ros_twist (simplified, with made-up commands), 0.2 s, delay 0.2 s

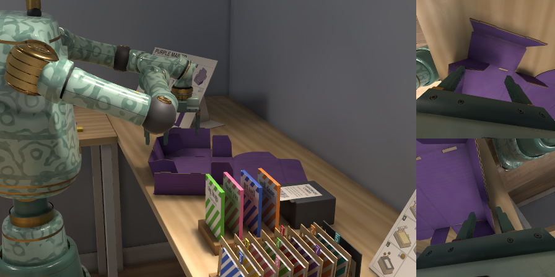R 386 71 95, 4 21 -98, -97 23 0, 45. L 482 163 89, -2 0 -100, 98 -20 -2, 90. Base. Camera 161 -1582 647, 22 92 -31, 97 -23 1

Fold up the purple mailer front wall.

right_twist: {linear: {x: 0.009, y: 0.001, z: -0.095}, angular: {x: 0.00, y: 0.00, z: 0.00}}
right_gripper: {position: 0.017}
left_twist: {linear: {x: 0.000, y: 0.000, z: 0.000}, angular: {x: 0.00, y: 0.00, z: 0.00}}
left_gripper: {position: 0.090}
cmd_vel: {linear: {x: 0.000, y: 0.000}, angular: {z: 0.00}}
